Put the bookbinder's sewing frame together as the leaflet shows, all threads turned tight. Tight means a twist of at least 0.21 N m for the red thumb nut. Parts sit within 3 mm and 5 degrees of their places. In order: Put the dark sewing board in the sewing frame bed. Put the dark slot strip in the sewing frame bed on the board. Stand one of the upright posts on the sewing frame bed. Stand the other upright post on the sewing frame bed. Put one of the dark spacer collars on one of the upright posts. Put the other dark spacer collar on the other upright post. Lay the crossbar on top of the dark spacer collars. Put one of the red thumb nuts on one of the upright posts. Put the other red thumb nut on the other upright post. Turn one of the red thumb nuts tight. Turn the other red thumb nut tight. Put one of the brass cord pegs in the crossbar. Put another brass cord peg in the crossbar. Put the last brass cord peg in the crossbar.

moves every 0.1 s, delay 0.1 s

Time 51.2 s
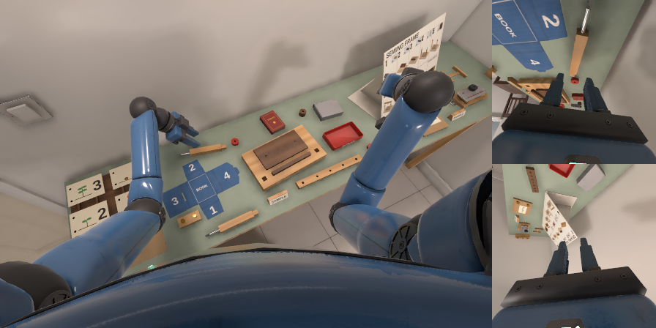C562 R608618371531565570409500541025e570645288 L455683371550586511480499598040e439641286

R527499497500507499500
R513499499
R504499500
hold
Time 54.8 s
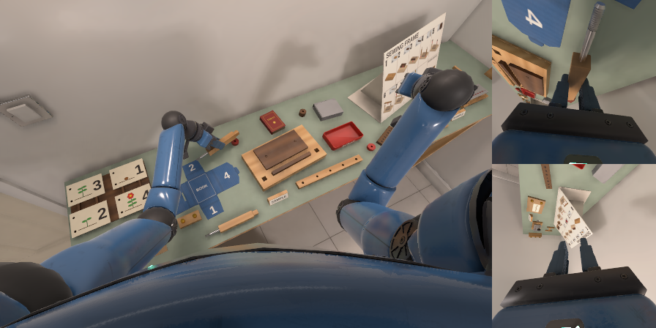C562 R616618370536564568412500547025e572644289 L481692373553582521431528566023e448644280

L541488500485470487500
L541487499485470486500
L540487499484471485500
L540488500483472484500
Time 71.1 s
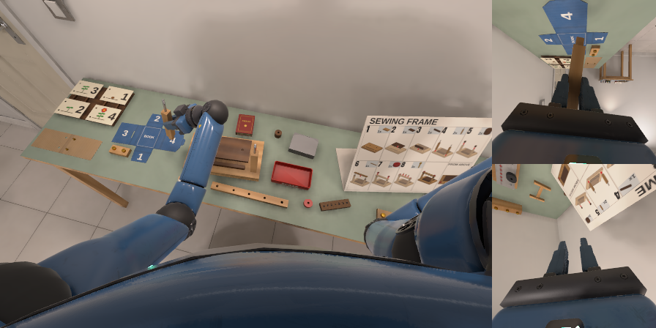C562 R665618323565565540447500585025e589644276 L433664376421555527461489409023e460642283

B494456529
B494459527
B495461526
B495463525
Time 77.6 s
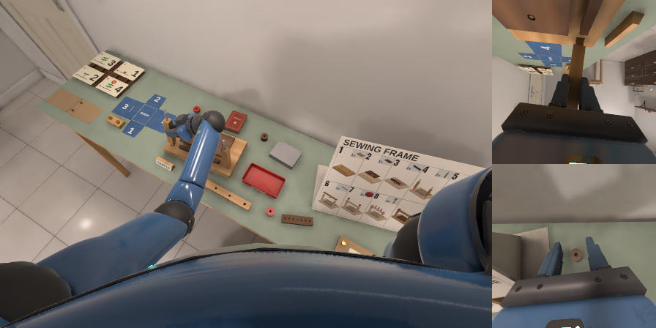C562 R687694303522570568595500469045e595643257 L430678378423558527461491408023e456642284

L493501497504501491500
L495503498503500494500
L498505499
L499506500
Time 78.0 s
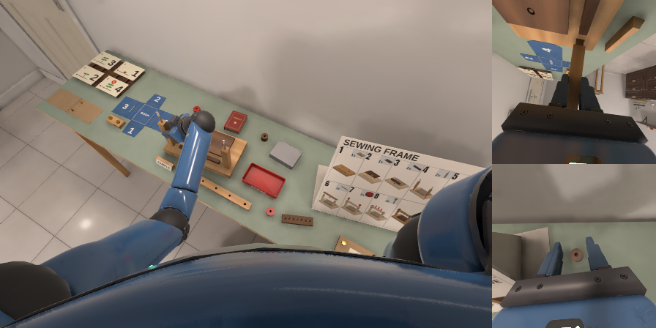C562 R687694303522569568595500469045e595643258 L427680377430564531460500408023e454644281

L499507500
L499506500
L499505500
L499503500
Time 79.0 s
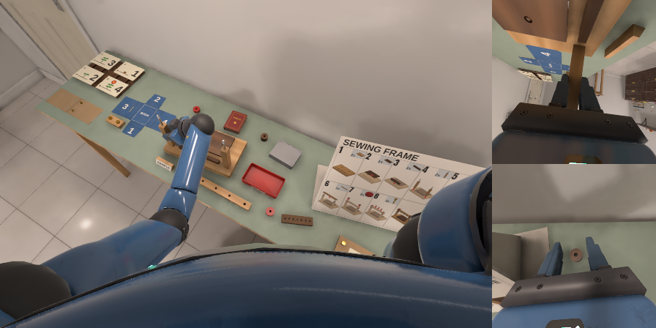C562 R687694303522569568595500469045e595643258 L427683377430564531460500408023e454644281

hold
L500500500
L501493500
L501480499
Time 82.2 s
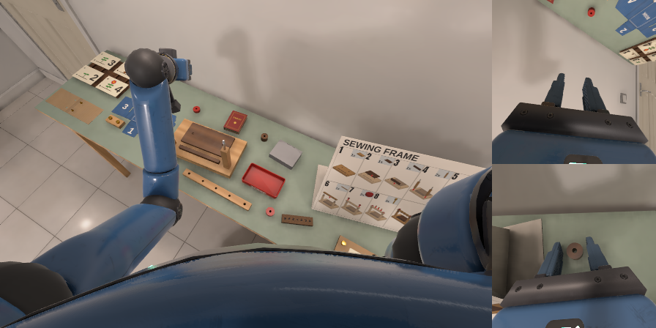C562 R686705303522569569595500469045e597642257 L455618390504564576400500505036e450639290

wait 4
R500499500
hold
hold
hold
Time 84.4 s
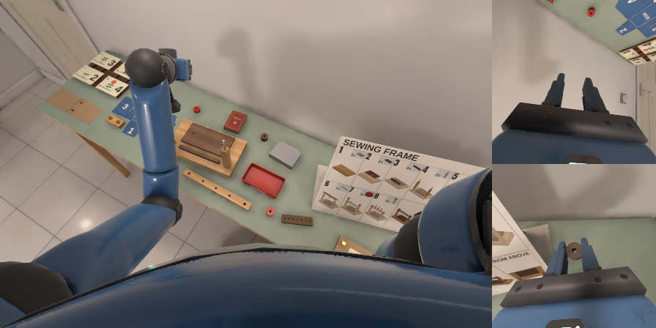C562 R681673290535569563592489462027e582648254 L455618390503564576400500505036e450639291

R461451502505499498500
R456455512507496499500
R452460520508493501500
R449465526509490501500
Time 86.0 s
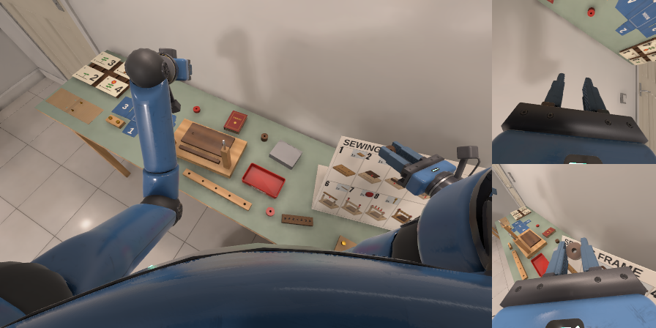C562 R585626331455533583588502548027e553653254 L455618390503564576400500505036e450639290

R435497519503476503500
R436501518500477502500
R436505517498479501500
R437510517496481499500
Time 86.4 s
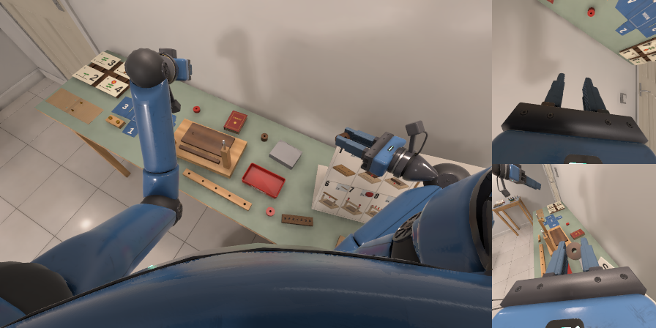C562 R557626339429531563567503574027e553653254 L455618390503564576400500505036e450639290

R439514516494483497500
R440518515493485495500
R440521514493488492500
R441522512494490490500
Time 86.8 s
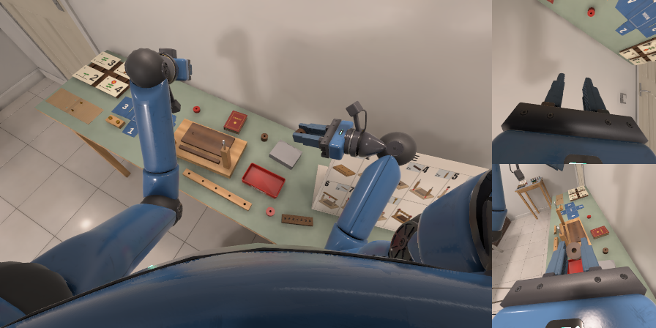C562 R530634345420543542549507587027e555653257 L455618390503564576400500505036e450639290

R441523510494492489500
R441523509495493487500
R443521507496495486500
R448518505498497487500
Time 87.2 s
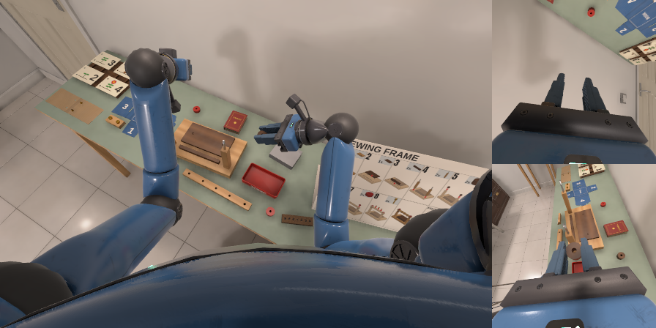C562 R505644349426561530541505591027e553652265 L455618390503564576400500505036e450639290

R457514502500499489500
R469509501500500492500
R481504500500500496500
hold
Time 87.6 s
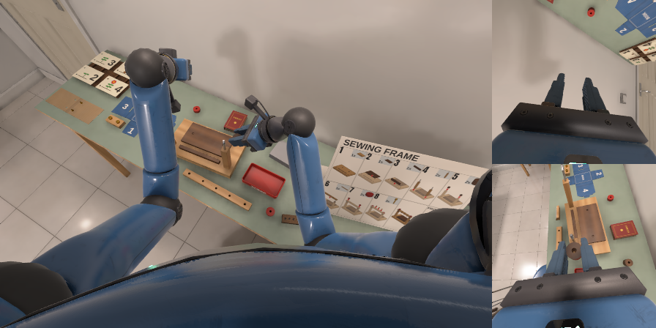C562 R491648350434569529541500591027e550651269 L455618390504564576400500505036e450638290

hold
R500500500500499500500
hold
hold
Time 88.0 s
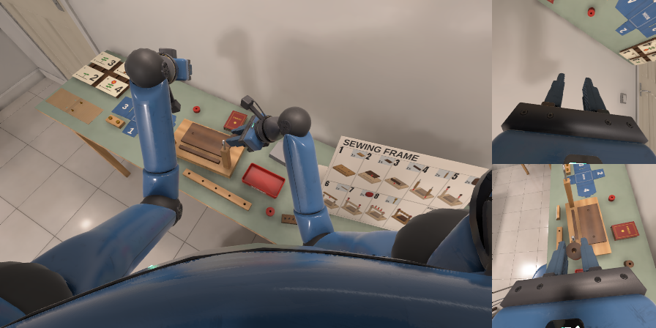C562 R491648350434569529540500592027e549651269 L455618390504564576400500505036e450639290

R490501503499500499500
R481503507497500498500
R479503508497500498500
R481503507497500499500
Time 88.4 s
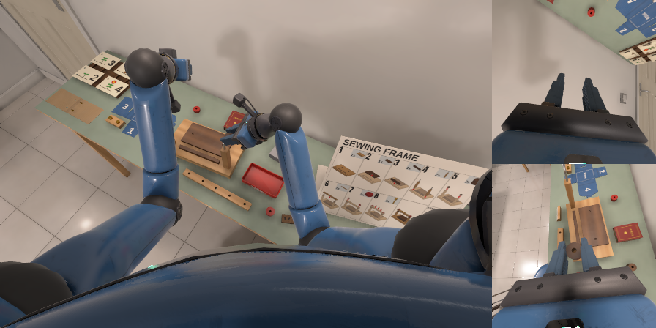C562 R484649352436572526540502592027e546650274 L455618390503564576400500505036e450639291

R488503504
R496503502
R500504500
R501504499
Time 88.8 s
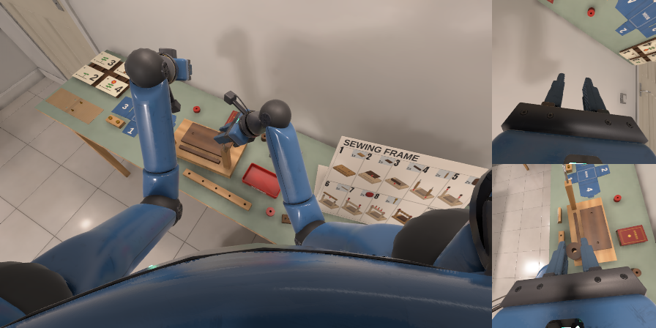C562 R481651353436572525540504591027e545650275 L455618390504564576400500505036e450639290

R500504499
R500505500
R499505501
R499504501
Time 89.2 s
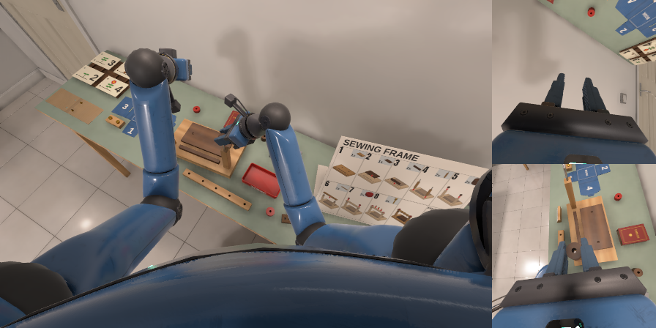C562 R481653353436572525540504591027e546650274 L455618390504564576400500505036e450639290

R500504501
R500505501
R500506500
R500507500
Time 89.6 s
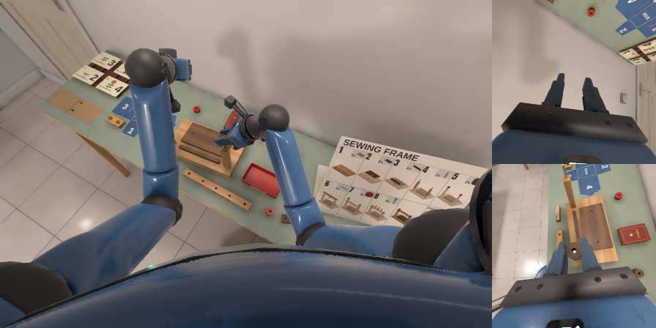C562 R481655354436572525540504591027e546650274 L455618390504564576400500505036e450639290

R500507500
R500506499501500500500
R501507498504500501500
R501508498505500502500
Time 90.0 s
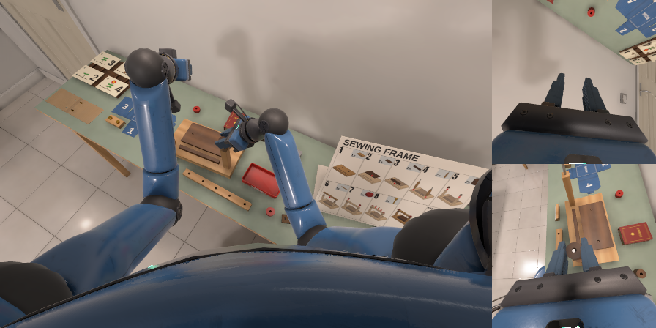C562 R481659354435571527540502592027e547651271 L455618390504564576400500505036e450639290

R501510498
R501512499
R500512500
R500510500
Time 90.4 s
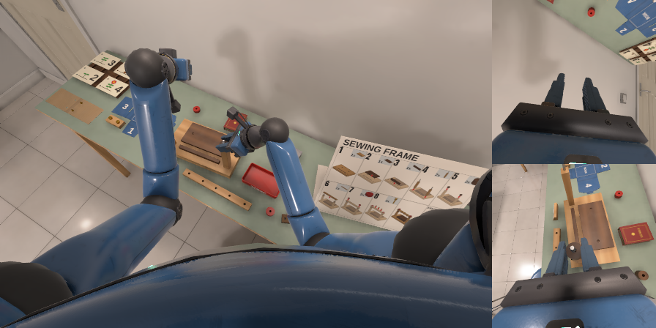C562 R481664353434570529540500592027e548652268 L455618390504564576400500505036e450639291

hold
R500501499
hold
hold
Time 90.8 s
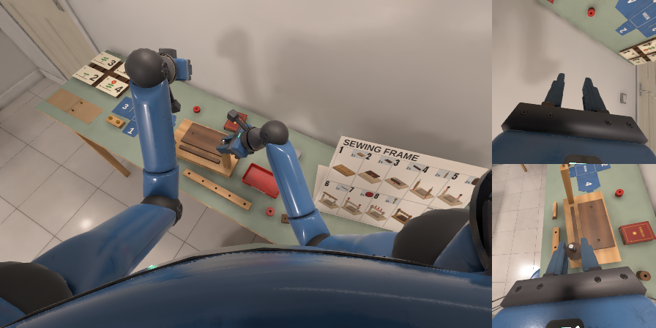C562 R481665353434570529540500592027e549652267 L455618390504564576400500505036e450639291

R500501500500500500515
hold
hold
hold
R500497500 L498500500
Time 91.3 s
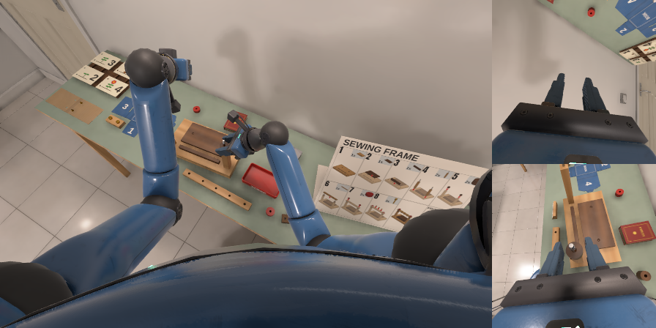C562 R481665353434570529540500592042e549652267 L455618390504564576400500505036e450639290

R504487498 L487500497500498500500
R509475497 L473500494500495500500
R514468499500502500500 L457499491500492500500
R519470505500505500504 L446500489500489500500
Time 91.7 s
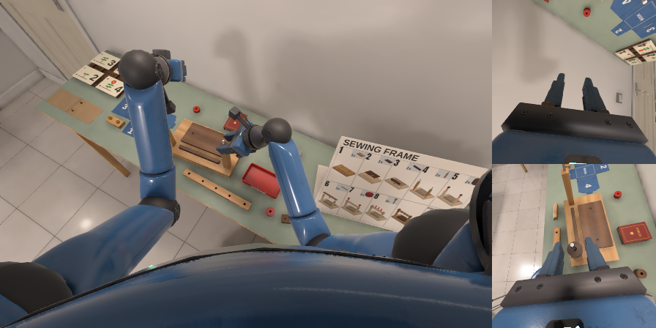C562 R484658352434569529541500591042e549652268 L447618388500564577400500500036e446639289

R527491523500511499500 L440500488500488500500
R536514540500517500500 L439500488500488500500
R540525548500520500500 L439500489500488500500
R541527549500521500500 L439500488500487500500
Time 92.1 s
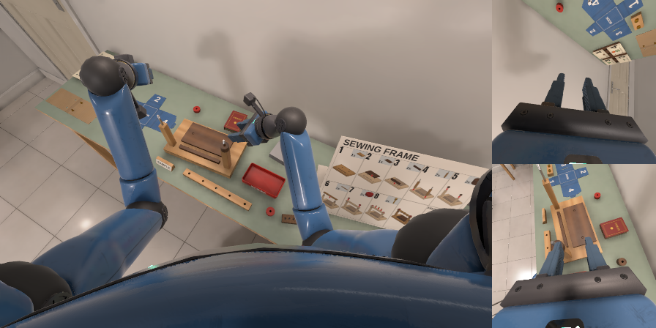C562 R497657365441570541558500582045e550651271 L421618383486564575402500482036e437640287

R539528546500520500500 L440500488500487500500
R537531542501519500500 L440500487500488500500
R530536535501516499500 L445499488500489500500
R523542527500512499500 L452499490500490501500
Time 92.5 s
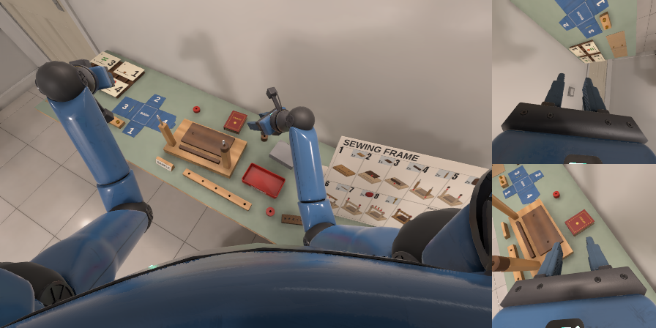C562 R514670384455569556578500562046e551650275 L394618377473564572407501464036e428639286

R516545518500508500500 L465500492500493501500
R510544510501505500500 L477500495500495500500
R505536504 L489499497
R502525501
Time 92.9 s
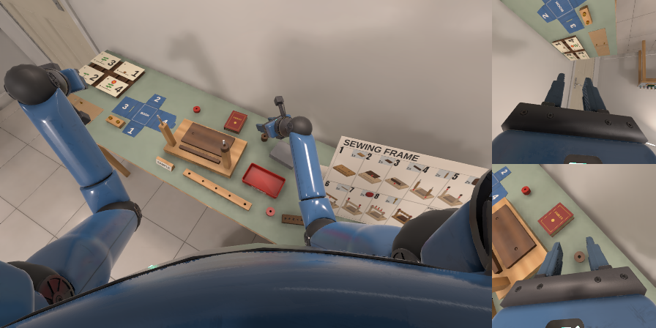C562 R520689391461569561584500554046e552650276 L380618374466564569410500455036e425638285

R500513500500501500500
hold
R500500499
hold
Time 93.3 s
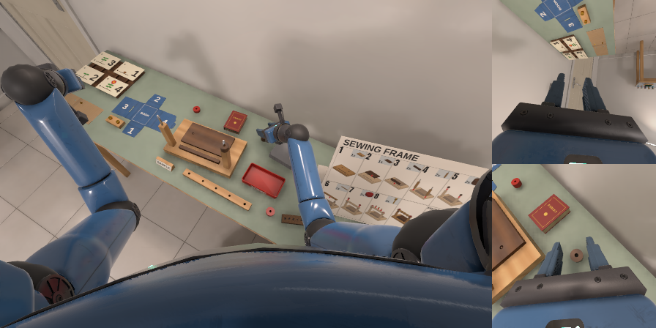C562 R520693391462569561585500553046e552650276 L380618374466564569411500455036e425638285

R500501500
R500509499
R500517498
R500519498
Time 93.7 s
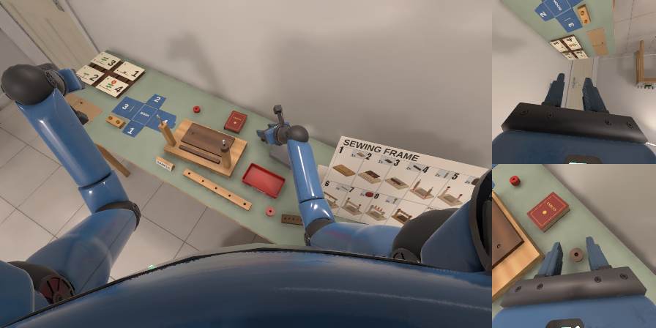C562 R520697391462569561585500553046e552650276 L380618374466564569411500455036e425638285

R500517499
R500515500
R501512500
R501507500
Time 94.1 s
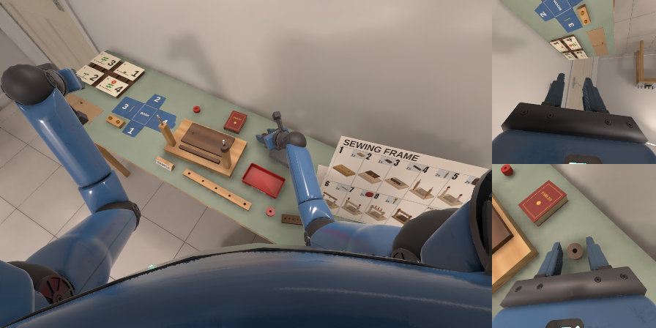C562 R520704391462569561585500553046e551650276 L380618374466564569411500455036e425638285

hold
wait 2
R500500499500500500473
hold
hold
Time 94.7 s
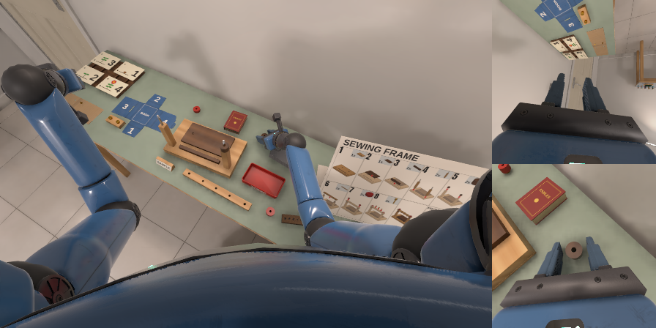C562 R520705391462569561585500553046e552650276 L380618374466564569411500455036e425638285

hold
hold
hold
R499493500
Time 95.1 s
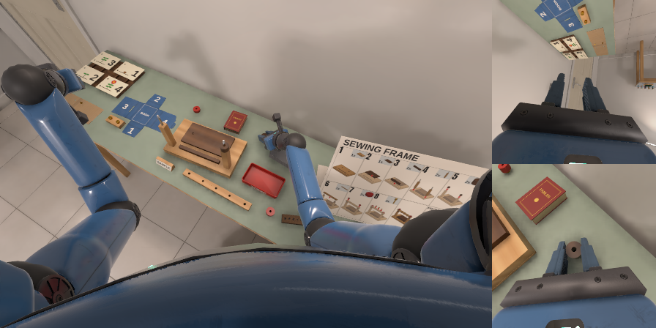C562 R520705391462569561585500553027e551650276 L380618374466564569411500455036e425638285

R498481500500499500500
R488472498500497500500
R471468494500494500500
R457466492500492500500
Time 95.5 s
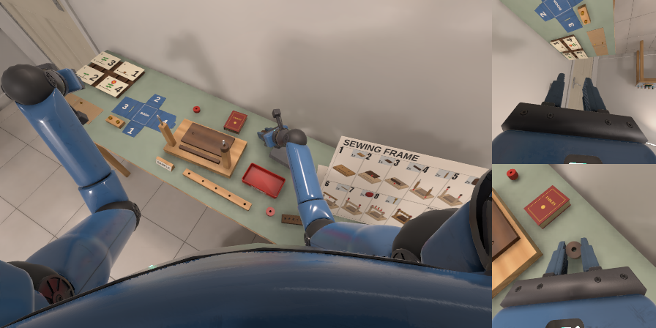C562 R516696390460569560583500555027e550650276 L380618374466564569411500455036e425638285

R451467491500490500500
R449468491500490500500
R449469490500490500500
R450469490500489500500
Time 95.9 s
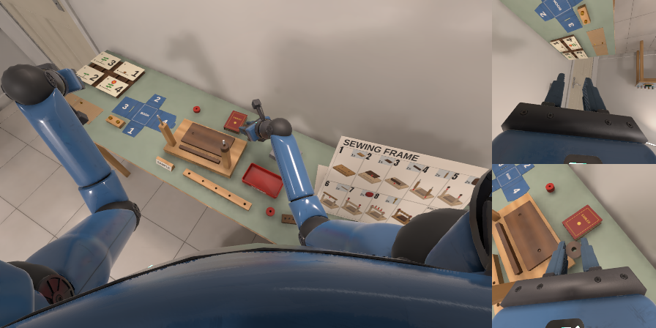C562 R498683387454570555576499565027e547649278 L380618374466564569411500455036e425638285

R450469490500489501500
R450468490500490501500
R450468490499490500500
R449469490499490500500
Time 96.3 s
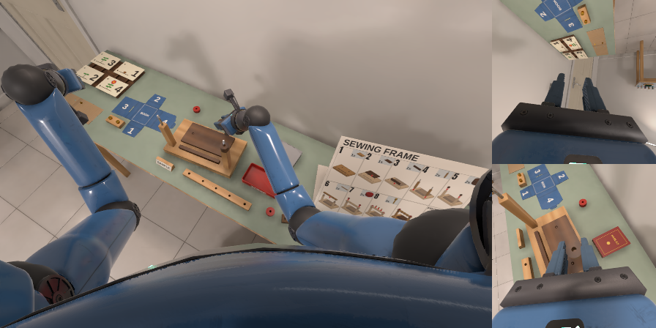C562 R475670382445569547565499576027e540647284 L380618374466564569411500455036e425638285

R449469490500490500500
R450469490500490500500
R451468490500490501500
R453470490500490501500
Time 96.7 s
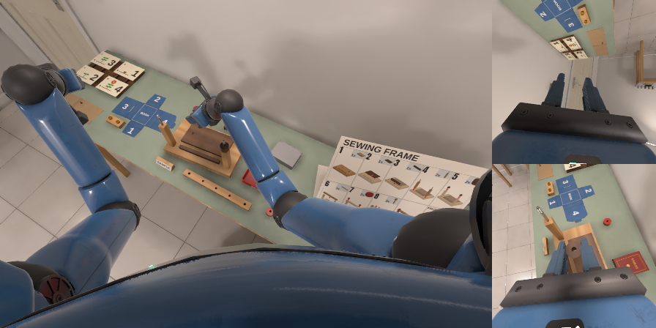C562 R450654377438570536551500586027e527639294 L380618374466564569411500455036e425638285

R458475491500491500500
R469487493500493500500
R484503496
R496510499
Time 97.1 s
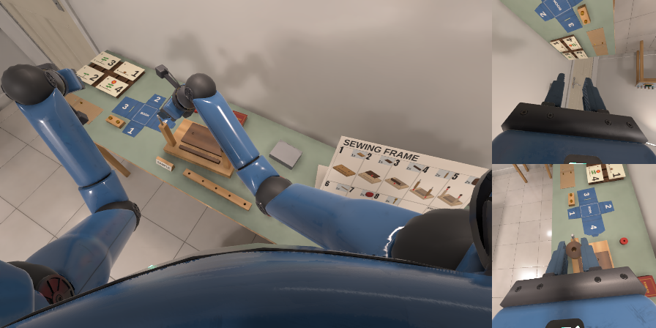C562 R434646374435570529540500592027e519633298 L380618374466564569411500455036e425638285

hold
R501501500
hold
hold
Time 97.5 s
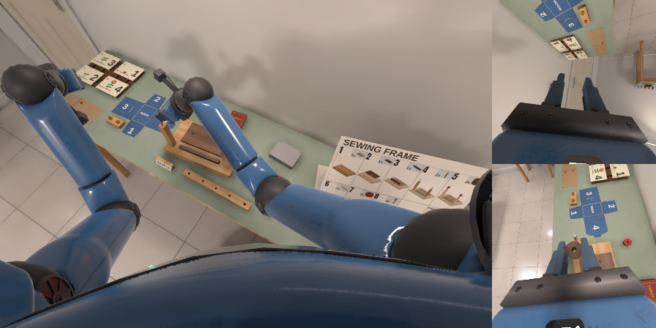C562 R433649374434570529540500592027e519634298 L380618374466564569411500455036e425638285

R491501504501500499500
R482501508501500497500
R480501509501500496500
R483502509502500497500
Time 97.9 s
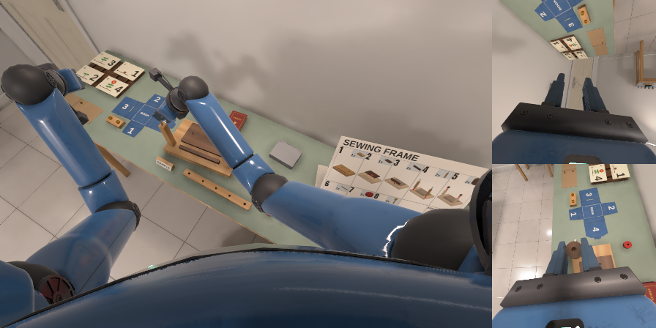C562 R428649376436571529540498592027e514629301 L380618374466564569411500455036e425638285

R489503506
R496503502
R500503500500500500500
R501504499
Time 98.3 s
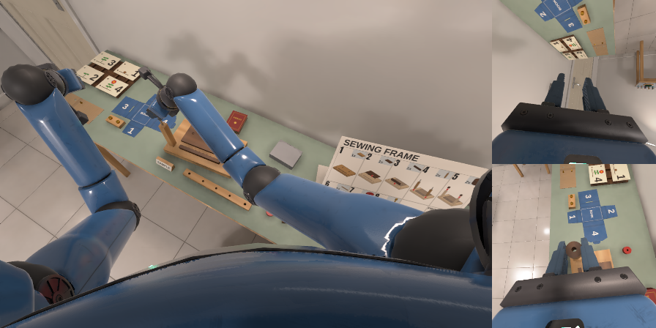C562 R424651378438572530540496592027e512627302 L380618374466564569411500455036e425638285

R501504499
R500505500
R499505500
R499504499
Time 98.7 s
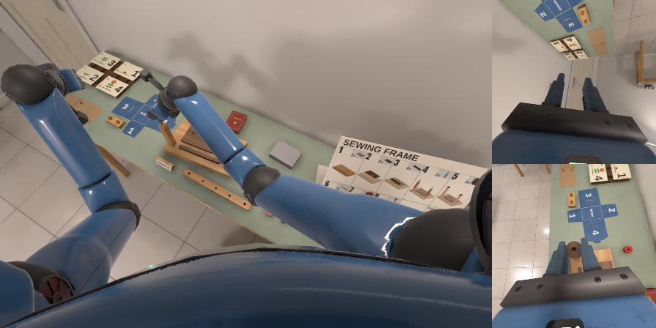C562 R424653378438572530540496592027e513628302 L380618374466564569411500455036e425638285

R499505499
R499505499
R500506499
R500507500
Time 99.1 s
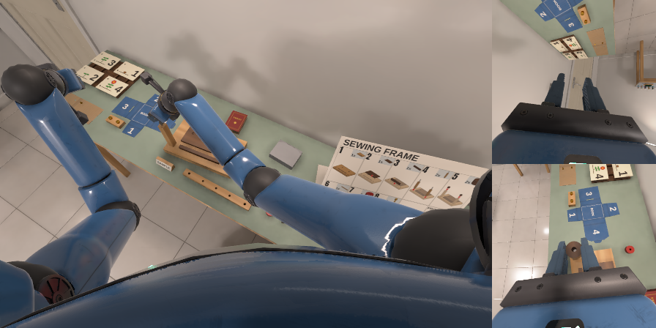C562 R424655378438572530540496592027e513628301 L380618374466564569411500455036e425638285

R500506500
R501505500499500501500
R502507501498500503500
R502508501498500505500
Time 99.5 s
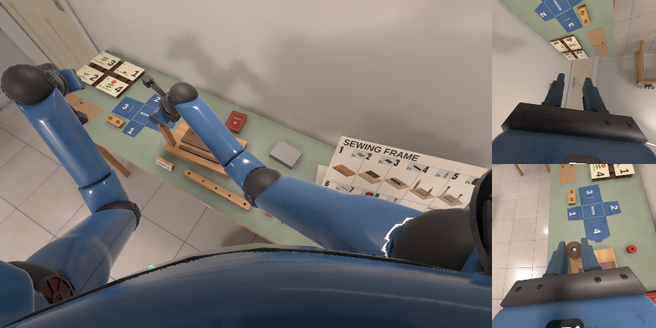C562 R424658378437572530540497592027e514629301 L380618374466564569411500455036e425638285

R502510500499500504500
R501512500
R500512500
R500510500
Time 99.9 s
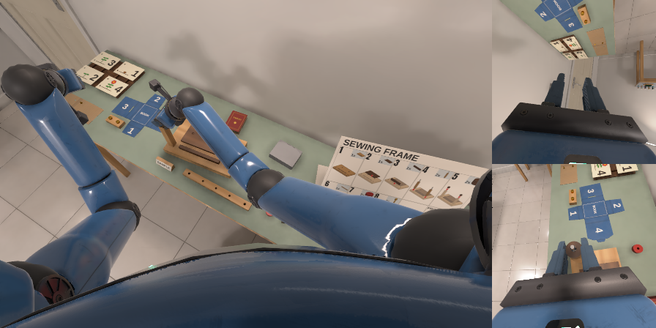C562 R424663378434569529540500592027e515630301 L380618374466564569411500455036e425638285

R500506499
hold
hold
hold
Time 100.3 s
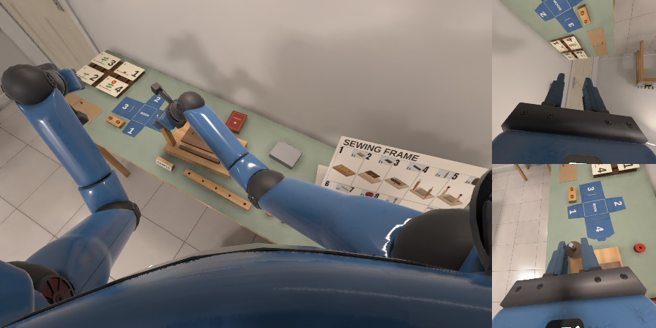C562 R424665378434569529540500592027e515630301 L380618374466564569411500455036e425638285

R500501500500500500514
hold
hold
hold
R500499500
